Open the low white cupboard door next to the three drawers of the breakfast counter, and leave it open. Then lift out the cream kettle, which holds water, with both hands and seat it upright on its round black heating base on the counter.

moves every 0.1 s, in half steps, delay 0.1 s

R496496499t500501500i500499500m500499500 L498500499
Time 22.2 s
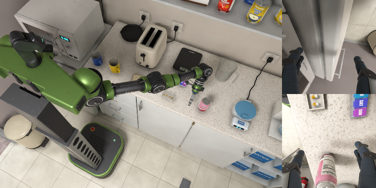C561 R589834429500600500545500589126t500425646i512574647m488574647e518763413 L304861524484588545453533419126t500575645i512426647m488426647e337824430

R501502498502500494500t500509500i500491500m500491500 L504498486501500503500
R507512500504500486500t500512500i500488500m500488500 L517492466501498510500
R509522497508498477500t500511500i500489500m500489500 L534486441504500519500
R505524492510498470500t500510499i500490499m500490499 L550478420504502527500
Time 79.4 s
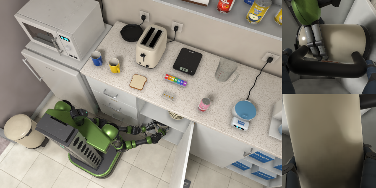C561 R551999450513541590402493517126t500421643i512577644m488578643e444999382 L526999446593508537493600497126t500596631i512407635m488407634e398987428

hold
hold
R504484483501504498500 L508482488501504498500
R507476467501508498500 L512474474501506498500
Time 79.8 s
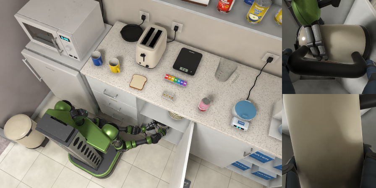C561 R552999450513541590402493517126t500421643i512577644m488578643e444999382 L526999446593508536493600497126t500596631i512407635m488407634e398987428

R510466447501512498500 L514464459502510497500
R512462434500514500500 L517460449502514497500
R513454421500518500500 L520452437502518497500
R517450408500520500500 L522446429501520498500
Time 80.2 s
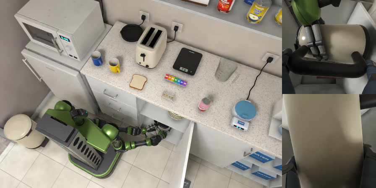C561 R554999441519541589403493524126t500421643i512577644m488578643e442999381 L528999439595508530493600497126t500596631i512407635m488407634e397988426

R514442397501522498500 L521440420502524497500
R510440392501524498500 L520438415501526496500
R505436389499526497500 L513436413501528496500
R501434388498528499500 L511432414499528497500
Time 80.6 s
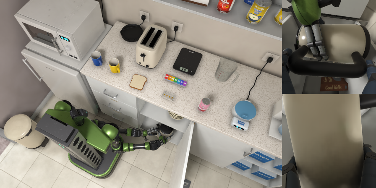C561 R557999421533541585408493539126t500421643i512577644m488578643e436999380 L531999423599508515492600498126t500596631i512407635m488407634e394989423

R495432390500528500500 L508430414502528497500
R491432389500528500500 L503430414502528497500
R487430391501528498500 L500428416501530496500
R481430393499530497500 L496428419499530497500
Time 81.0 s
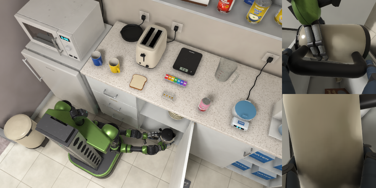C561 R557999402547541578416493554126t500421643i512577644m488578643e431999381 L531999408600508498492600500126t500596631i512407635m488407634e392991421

R476428394499530497500 L493426419501532496500
R469428397498530499500 L489428421501532496500
R468428403500530500500 L489426426501532496500m500502501
R470426411500528500500 L487424432501530496500
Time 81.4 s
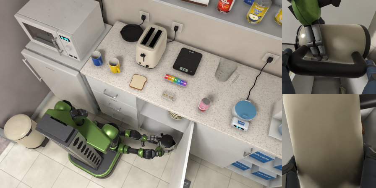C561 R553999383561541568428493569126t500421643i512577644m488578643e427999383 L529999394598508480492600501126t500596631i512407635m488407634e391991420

R471426424501526498500 L490424441501528496500
R475426436499522497500 L493426452499524497500
R479432451499520497500 L496430462499520497500
R483438460498516499500 L498436470501518496500
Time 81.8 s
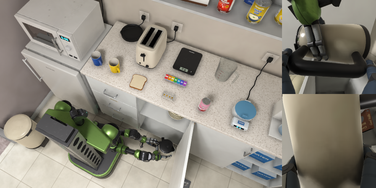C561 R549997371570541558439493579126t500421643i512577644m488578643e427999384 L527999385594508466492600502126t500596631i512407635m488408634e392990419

R486446470500512500500 L499444476501514496500
R489454476500510500500 L500452481501512496500
R492468487 L502466487
R494480494
